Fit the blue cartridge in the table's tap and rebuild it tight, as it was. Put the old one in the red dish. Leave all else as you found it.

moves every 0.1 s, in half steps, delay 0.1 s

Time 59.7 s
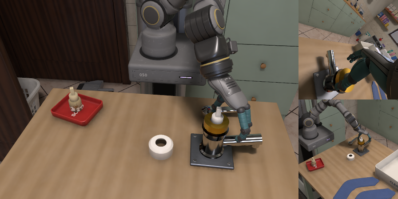C540 R540603350500600500546500411074t513491603i517578606m504578605e543547448

R492500443500486500500t498508501
R466500449500486500500t493507501
R446500470500486498500t491505501
R435502495500486498500t489499500
R442504524500484498500t487493500
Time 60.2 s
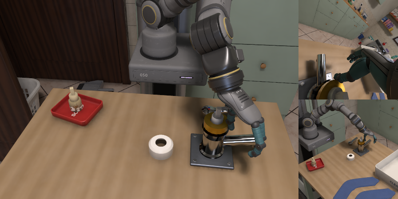C540 R539602340500600500555500416054t519511605i517578606m504578605e536552436

R457504547500486500500t490487499
R481504562500486500500t495482499
R499500564500488500500t501481499
R500496558500492500500t506480499
R496492553t513474500
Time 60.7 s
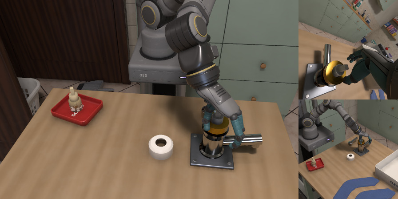C540 R533603347500600500562500422050t498515603i517578606m504578605e536547441

R496492541500498498500t521474500
R496494517t510495500
Rt503507501
Rt499510502
hold
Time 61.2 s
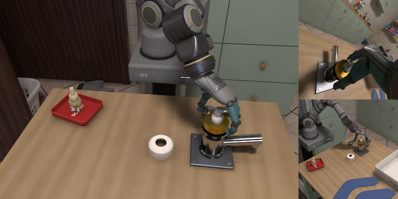C540 R532602354500600500564499423072t514493604i517578606m504578605e536543446

Rt499504500i500498500m500497500
R500500500500504500500t500508500i500493500m500492500
R500502500500508500500t500511500i500489500m500488500
R500504500t500512500i500489500m500488500
Rt500511500i500489500m500488500
